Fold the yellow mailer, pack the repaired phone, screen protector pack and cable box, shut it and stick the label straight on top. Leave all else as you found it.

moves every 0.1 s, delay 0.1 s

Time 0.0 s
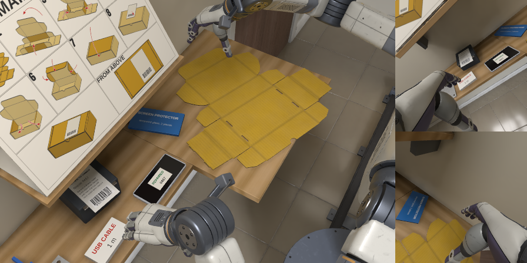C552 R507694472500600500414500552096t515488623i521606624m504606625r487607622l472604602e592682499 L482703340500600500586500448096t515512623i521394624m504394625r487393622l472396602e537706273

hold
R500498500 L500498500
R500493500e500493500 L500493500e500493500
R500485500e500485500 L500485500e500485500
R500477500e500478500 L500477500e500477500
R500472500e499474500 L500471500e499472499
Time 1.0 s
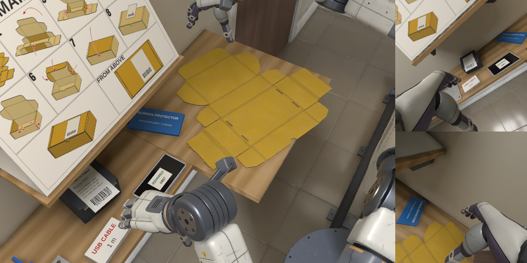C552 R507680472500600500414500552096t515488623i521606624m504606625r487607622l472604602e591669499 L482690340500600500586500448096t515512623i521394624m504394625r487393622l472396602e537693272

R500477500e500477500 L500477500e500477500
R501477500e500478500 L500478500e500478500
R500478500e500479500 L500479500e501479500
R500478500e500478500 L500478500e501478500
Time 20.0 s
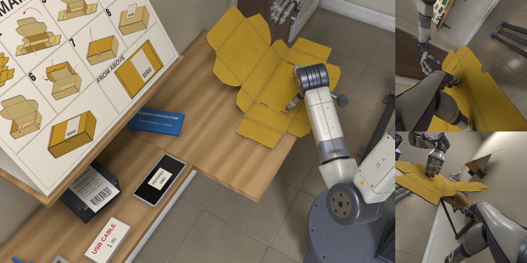C552 R577745562467586462444450434096t515489623i521605624m504606625r488605621l472604603e661695549 L574743473474595517452503412096t513511623i519396625m504396625r487395622l472398604e588719369

R527485464496505504500i500487500m500489499r500488500l501492504 L487487505496501493500
R529482461496505504500t500505500i500489500m500488500r500488500l501490503 L479489508493501488500t500501500m500499500
R528483461495504504500t500506499i500487500m500488500r500488500l500489503 L471495511491502485500
R526485463495504504500t499501498i500487500m500488500r500488500l500489502 L470499512491502485500
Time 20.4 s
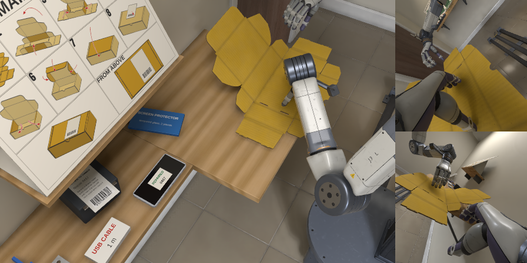C552 R586740549461583460442444440067t516505626i521585625m504589625r488588622l473591608e683699547 L569739474484598511451502413096t515510624i521396625m504396625r487395622l472398604e582718374

R527484463495504505500t500508499i500488500m500488500r500488500l500487500e550495489 L474504510492501487500
R528484462495505505500t500510499i500495500m500488500r500488500l500489500 L482508507494501490500
R529484462495505505500t500510500i500495500m500489500r500495500l500490500 L492511503
R527485462495505504500t500511500i500497500m500495500r500495500l500495500 L497511501
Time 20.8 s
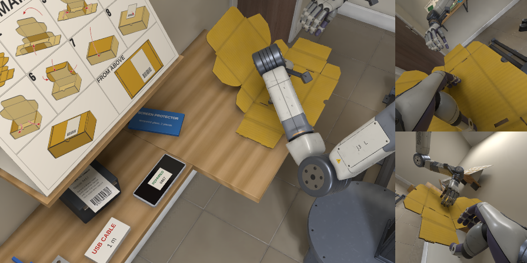C552 R596733534454578458443438447044t515514624i521572625m504574625r488573622l472576609e702698543 L560741478500600502450502414096t515511623i521396625m504396625r487395622l472398604e573715384

R524488462496505504500t500502500m499500500 L499512500500500500500
R520492462496505504500t501514497i499491498m500497499 L500512500
R515498464497505504500t500504500i500499500m500499500e528499477 L500512499
R511501465497506504500i500501500
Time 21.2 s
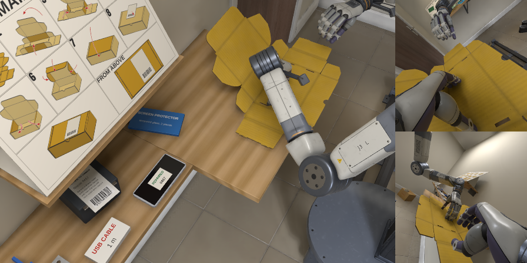C552 R605728519446573458443432454029t516524623i521566624m504570625r488570622l473572609e718696535 L560742478501600503450503414096t515512623i521396625m505396625r487395622l472398604e573715385

R509503466497506503500t500508499i500498500m500498500 Lt500498501m499499501
R509504466497506503500t500499500i500501500m500501500
R510504466497506503500i500502500m500500501 Lt500497501m499498501
R509503466497506504500m500501500
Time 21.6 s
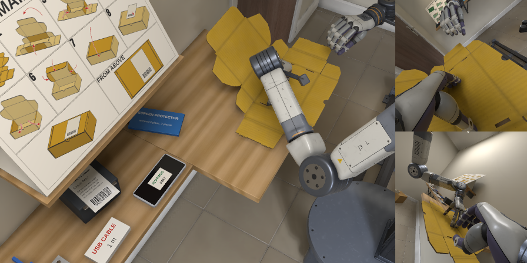C552 R609729506440569460442428461024t515528623i521566625m504569625r488570622l473572609e727697524 L560742478501600503450503414096t515512623i521396625m504397624r487395622l472398604e573715385

R508504465498506504500t500498501e517504465 Lt501496501m499498502
R506506466498505503500
R503510471498504502500
R499514476498503501500
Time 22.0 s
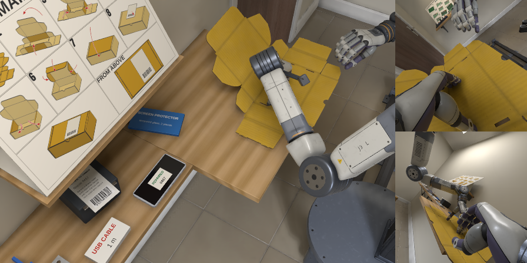C552 R612731492434565463443424468030t515524624i521570625m504569625r488570622l473572609e733698511 L560742478501600504450503414096t515512623i521396625m504396625r487395622l472398604e573715385

R495518481499502501500
R492519485 Lt501496502m498498501
R491520487 Lt501495502
R490519489
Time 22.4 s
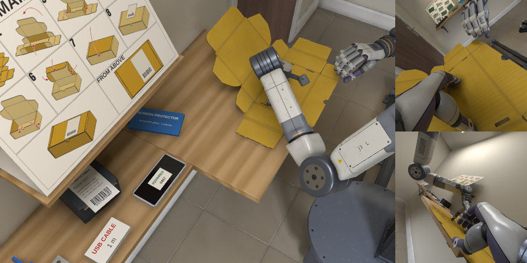C552 R611737485432564464444423470030t515524624i521570625m504569625r488570622l473572609e733703501 L560742478501600504449504414096t515511623i521396625m504396625r487395622l472398604e573715384

R488518491
R486516494
R484510500e486510505
R483504506 Lt501495501m498497501
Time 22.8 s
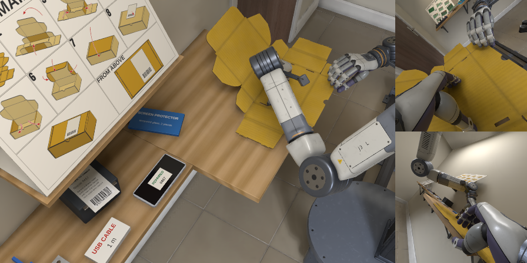C552 R606744481432564464444423470030t515524624i521570625m504569625r488570622l473572609e728707498 L560742478501600504449504414096t515511623i521396625m504396625r487395622l472398604e573715384

R484495509
R487487508
R490479507
R489475507 Lm499498500
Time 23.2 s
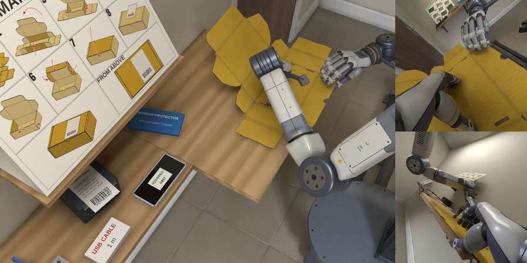C552 R601741484432564464443423470032t517522625i521570625m504569625r488570622l473572609e724710502 L560742478501600504449503414096t515511623i521396625m503395626r487395622l472398604e573715384

R486474508t498504499
R482476510 Lt501495501
R477481513t497508499e483500527 Lm501498500
R474487514t497509499
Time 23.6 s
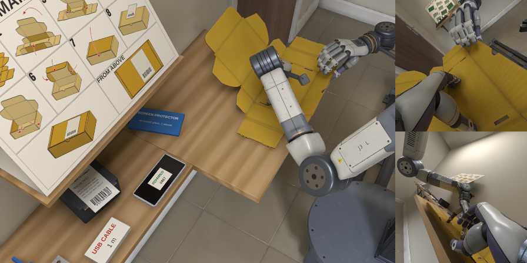C552 R597732487432564464443423470036t517519625i521570625m504569625r488570622l473572609e722708510 L560742478500600503450503413096t515510623i521396625m502395625r487395622l472398604e573715385

R472494516t496510499 Lt501496501m503498501
R472501516t495510498 L501512499m503499501
R473507515t495508499
R479510511t494507499 Lm504499501
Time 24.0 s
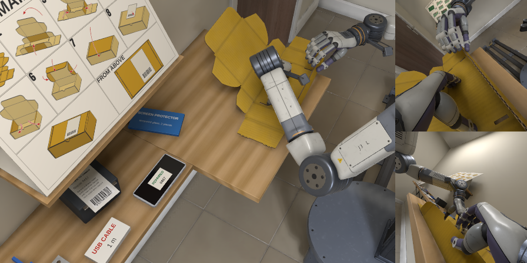C552 R588730492432564464443423470030t518525624i521570625m504569625r488570622l473572609e714710518 L560742478500600503450503413096t516510623i521396625m502395625r487395622l472398604e573715385

R496503502t494506499 Lt500496501
R515497491t493503499 Lm504499501
R529498484e529490489 Lm504499501
R531505483t496498500
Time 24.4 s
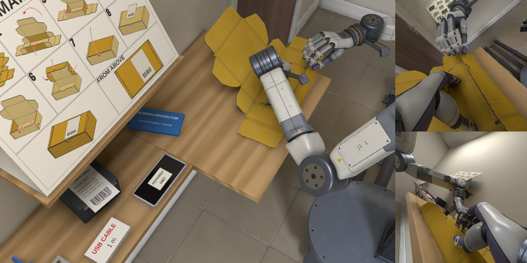C552 R589730491432564464443423470023t513531623i521570625m504569625r488570622l473572609e713711517 L559742478500600503450503413096t516511623i521396625m503395625r487395622l472398604e573715385

R520507489t498496500 Lt499495501
R508504495t502495501 Lt499495501m504500501
Rt504495501 Lt498495501
hold
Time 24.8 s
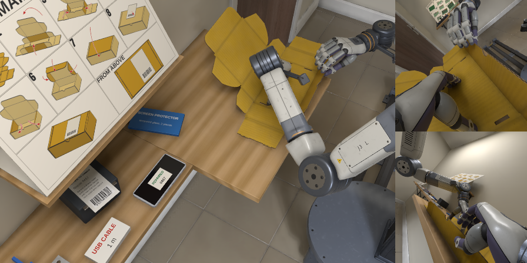C552 R596732487432564464444423470027t512527624i521570625m504569625r488570622l473572609e721709512 L560742478500600503451503413096t516511623i521396625m504394625r487395622l472398604e573715385

Lm503501501
hold
R504502509499496500500 Lm503502501
R512504525498489502500
R519505539498483503500 Lt497495500
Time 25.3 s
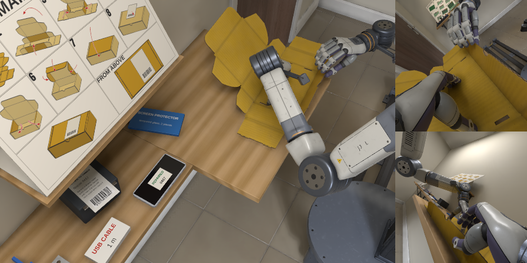C552 R596732488432564463444423470030t515525624i521570625m504569625r488570622l473572609e721709512 L560742478500600503451503413096t516511623i521396625m504394625r487395622l472398604e573715385

R522505545497480504500e489493528
R512500542497482503500 Lt497495501
R494491534497486502500 Lt497495501m502503502
R477485521498488502500 Lt497494502m502504502
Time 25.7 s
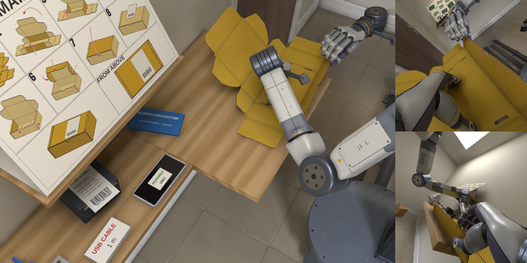C552 R604733502440559446456419461030t515524624i521570625m504569625r488570622l473572609e717707521 L560742478500600503451503413096t516511622i521396625m504394625r487395622l472398604e573715385

R467484507499489501500
R464487493499489501500 Lt497494501
R467491480499490501500
R475496471498490501500t499503500e469510501
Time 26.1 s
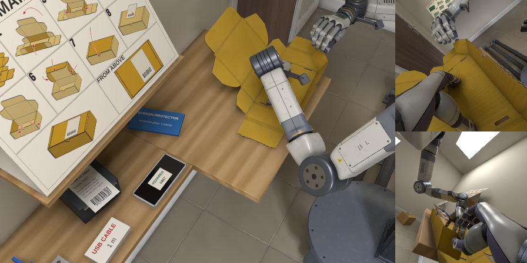C552 R594727506448557436464418456032t515522625i521570625m504569625r488570622l473572609e702709529 L560742478500600503451503413096t515511623i521396625m504395625r487395622l472398604e573715385

R485503466498491501500e479509496 Lm502504501
R495507466499493501500t500504499
R504511471
R503509486 Lm502505501
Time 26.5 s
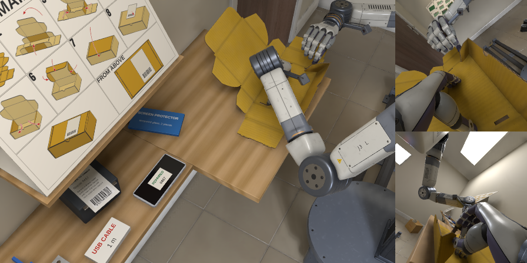C552 R588727493455555429471416454030t514524625i521570625m504569625r488570622l473572609e692713528 L560742478500600503451503413096t516510623i521396625m504394625r487395622l472398604e573715385

R494505508
R485500526
R484498535t501499501 Lt497495501m502506502
R489498536t501498501
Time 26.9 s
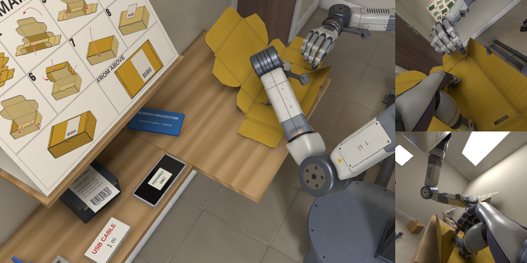C552 R587729493455555429471416453028t515527624i521570625m504569625r488570622l473572609e690714527 L560742478500600503451503413096t515510623i521396625m504394625r487395622l472398604e573715385

R495498537t500498501 Lm502506502
R499500542e491491516 Lm502506502
R499502551e488488518
R496505555502500503500e481489518 Lm503506502
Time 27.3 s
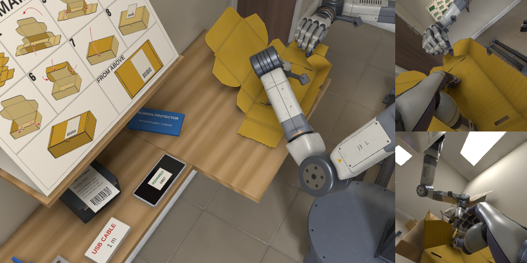C552 R585728507455554429472416454030t515524625i521570625m504569625r488570622l473572609e686712532 L560742478500600503451503413096t515511623i521396625m504395625r487395622l472398604e573715385

R491506548506499508500 Lm503507502
R488507536510499513500 Lt496494501
R487507523513498515500
R487508514514498516500
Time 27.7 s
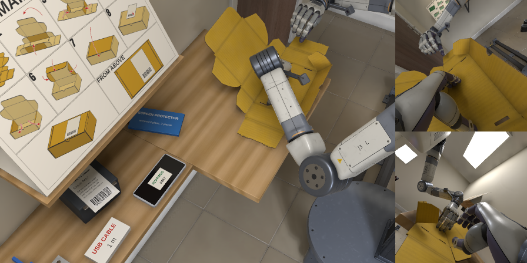C552 R582730526451555432480417448030t515524625i521570625m504569625r488570622l473572609e677708538 L560742478500600504451503413096t515511623i521396625m504395625r487395622l472398604e573715385

R486508509514498516500
R485510508513499517500
R484511508513499517500
R482515506511499514500
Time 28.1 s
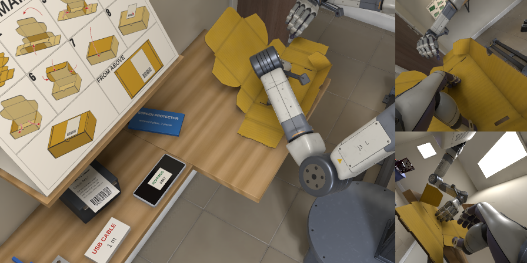C552 R577733531440554441499426433030t515524625i521570625m504569625r488570622l473572609e670708538 L560742478500600503451503413096t515511623i521396625m504395625r487395622l472398604e573715385

R478518502507499508500
R478517493503499503500
R482508483
R492495477e508505495
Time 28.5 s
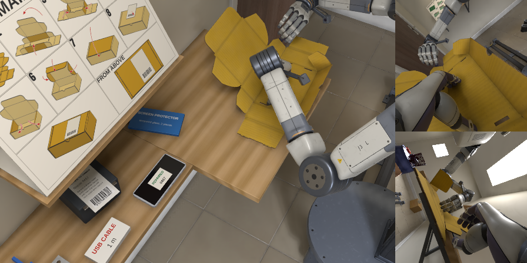C552 R569738531434551445509433426030t515524625i521570625m504569625r488570622l473572609e661708536 L560742478500600503451503413096t515511623i521396625m504395625r487395622l472398604e573715385

R505482475
R510475473 Lm502508501
R506475468
R495484464
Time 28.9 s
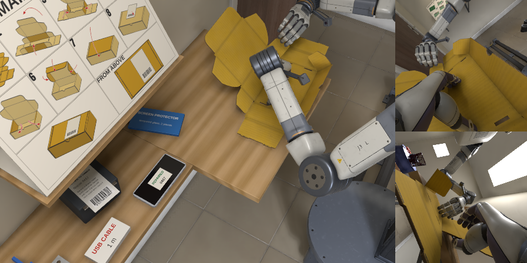C552 R569733522434552446509434426032t515523625i521570625m504569625r488570622l473572609e667710535 L560742478500600503451503413096t515511623i521396625m504395625r487395622l472398604e573715385

R484495463t500502499
R477506468t500503499
R474514478
R484510489
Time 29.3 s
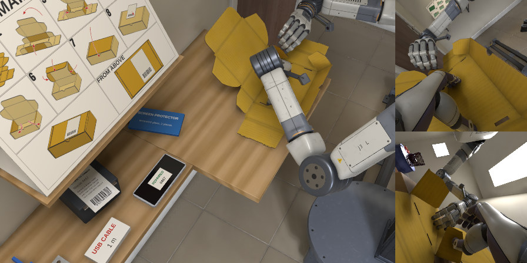C552 R566730508434552446509434426031t515523624i521570625m504569625r488570622l473572609e668713530 L560742478500600503451503413096t515512623i521396625m504395625r487395622l472398604e573715385

R504495499 Lm503508502
R515486504e519497509
R512489504
Rt501500500
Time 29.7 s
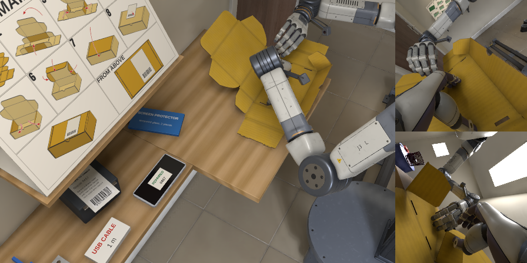C552 R565729506434552446509434426029t515525624i521570625m504569625r488570622l473572609e668714529 L560742478500600503451503413096t515511623i521396625m504395625r487395622l472398604e573715385

hold
Rt501499500
R499501501 Lm502508502
Lt497494501
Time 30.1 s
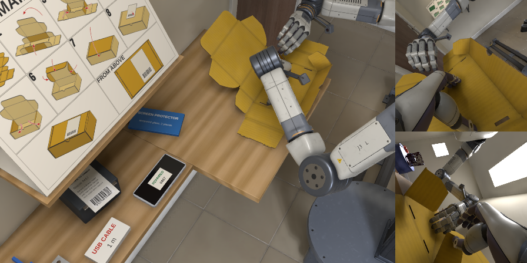C552 R566728506434551446509434426029t515525624i521570625m504569625r488570622l473572609e669713530 L560742478500600503451503413096t515511623i521396625m504395625r487395622l472398604e573715385

R504499504t500499501
R516492510
R530488516
R542488520
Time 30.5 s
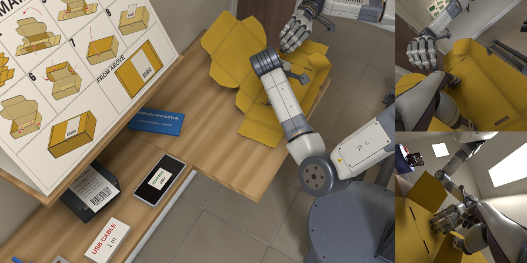C552 R568727508434551446509434426030t516524625i521570625m504569625r488570622l473572609e671713531 L560742478500600503451503413096t515511623i521396625m504395625r487395622l472398604e573715385

R541492517500502498500t499498499i500502500m500502500r500502500l500502500 L500506497t497496500i500498500m503506503r500498500l500497498
R526494507500506492500 L500490496e498499502
R510495496500509487500 L497476489t498497500
R502495490500511484500 L490468474t501502500m500502500
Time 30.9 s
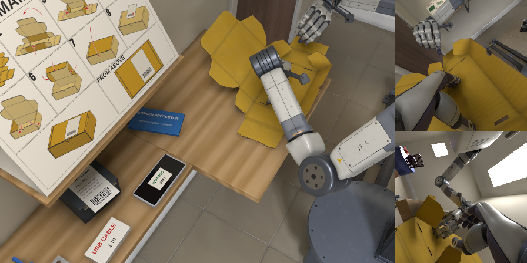C552 R582723513434554448504434425033t515523624i521571625m504571625r488572622l473573609e686710534 L560742478501600502450502413096t512508623i521395625m506397627r487394622l472398603e573715385

R501495488501512484500 L484472458t503504500m498495498
R502495489501512484500e518486510 L481478448t503504500m498493497
R501495489501512484500e515484513 L480482449499498498500
R502496490500512484500 L480485457498493494500m499497499
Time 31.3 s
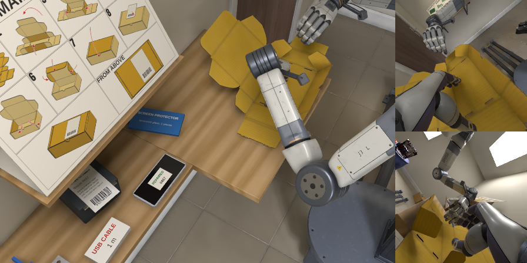C552 R583722510440568458479436426034t515522624i521572625m504571625r488572622l472574609e694707536 L555731464500600502450502414096t514511623i521396625m505396626r487393622l473398603e570711375

R501496490500512484500 L482489469496488490500
R501496490500512484500 L485493482495485487500
R501495489500512484500 L488496491495484487500
R501496488500513485500 L489498497496484487500l499498499
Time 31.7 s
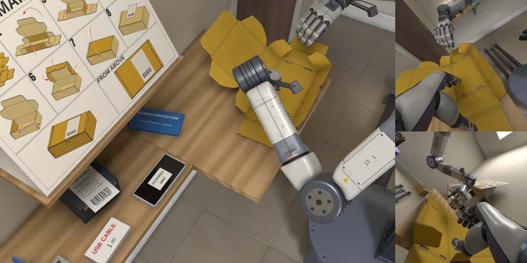C552 R584721506450581468454444431034t515522624i521572625m504571625r488572622l472574609e697700542 L548726451511599499462504408096t515512623i521396625m504393625r487393622l473398603e569708365

R502497486501513485500 L490499499496484487500e501503506
R502498484501513486500 L491500500496484487500
R502499481501514486500 L492501501495485487500
R502501478501515487500 L492501501495485487500
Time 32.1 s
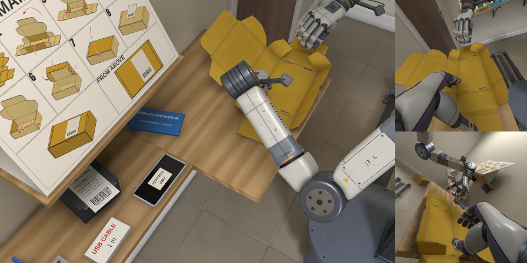C552 R585720501463590476433456440034t515522624i521572625m504571625r488572622l472574609e697696547 L545725450529596498483503401096t515512623i521396625m504393625r487393622l472396603e569709367

R502502475501516488500 L492500501496484487500
R502505471501517490500 L492500501496484487500
R502506468502518491500 L492501500496484487500
R502507466503519492500 L492501500496484487500
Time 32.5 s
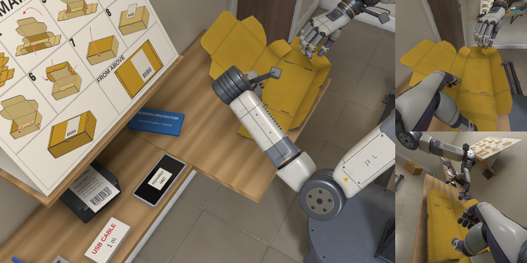C552 R586721492473595484416469455034t515522624i521572625m504571625r488572622l472574609e692703541 L543725451546589501504498400096t515512623i521396625m504393625r487393622l472396602e569709368

R502507465504519492500 L492501500496484487500
R502508465503519492500 L492500500496484488500
R503508464503518492500 L492501500495484488500
R503508466503518492500 L492501500495484487500
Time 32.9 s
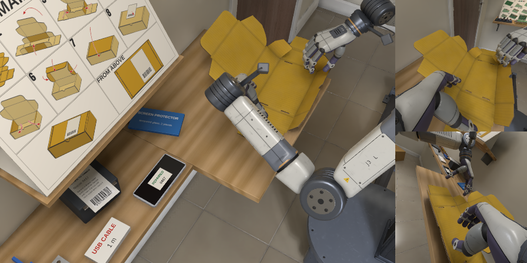C552 R588724479481598493405480477034t515522624i521572625m504571625r488572622l473574609e686717523 L540724451560580507525490404096t515512623i521396625m504393625r487393622l472396602e570710369

R502506470503515493500 L492501500496484487500
R501504482502510496500 L492500500496484487500
L493501500496484488500
L493500500496484487500
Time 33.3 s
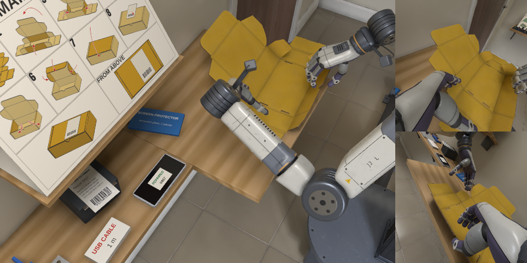C552 R589726468489599499401489496034t515522624i521572625m504571625r488572622l473574609e679724506 L537724451570569517542479412096t515512623i521396625m504393625r487393622l472396602e571711369

L494501500496484487500
L493501499496484487500
L493501499496484487500
L493501499496485487500
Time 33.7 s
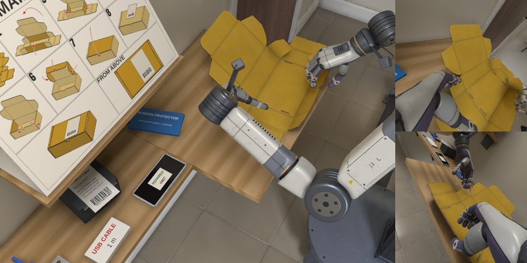C552 R589726468489599499401489497034t515522624i521572625m504571625r488572622l473574609e679724505 L535724452576557529555466424096t515512623i521396625m504393625r487393622l472396602e573712369

L494501500496485487500e506504503
L494501499496484487500
L494501499495484487500
L494500499495484487500
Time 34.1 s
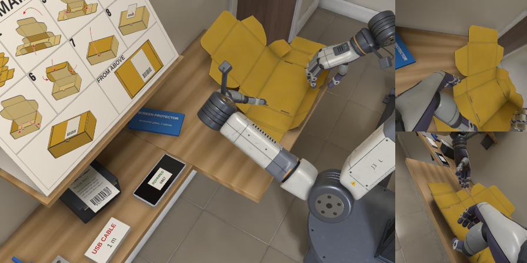C552 R589726468489599499401489497034t515522624i521572625m504571625r488572622l473574609e679724505 L533724452578546543562452438096t515512623i521396625m504393625r487393622l472396602e575713369

L494500500496484487500
L494500500496484488500
L494501499496484488500
L495500499496484487500
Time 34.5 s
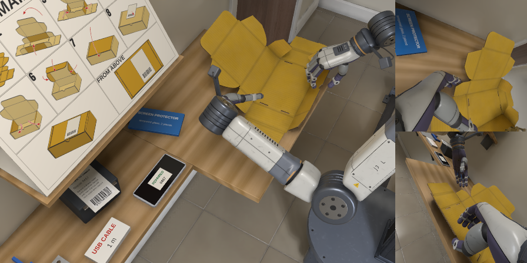C552 R589726468489599499401489497034t515522624i521572625m504571625r488572622l473574609e679724505 L530724452574535557564438455096t515512623i521396625m504393625r487393622l472396602e577714369

L495501499496484486500
L495500500496484487500
L496500500496487489500
L498500500498492493500
